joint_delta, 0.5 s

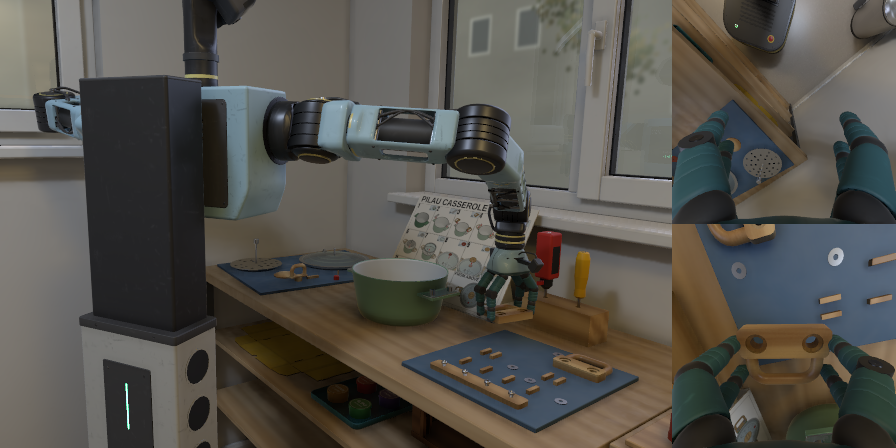R joints 73 91 -99 92 -91 64 43, 365 -536 84, 0 0 -100, -75 67 0, 86, tips 19 -50 131, 19 52 131, -19 49 131, -19 -48 132. L joints 135 80 -124 132 -77 93 158, 350 286 289, -1 0 -100, -30 95 0, 112, tips 19 66 131, 19 -66 131, -19 -66 131, -19 66 131. Torso joints 741. Base. Camera -799 -678 446, 89 42 -16, 42 -91 1

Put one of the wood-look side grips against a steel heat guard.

R497519545569480543044485t500517501i500474500m500477500r500521500 B500500500
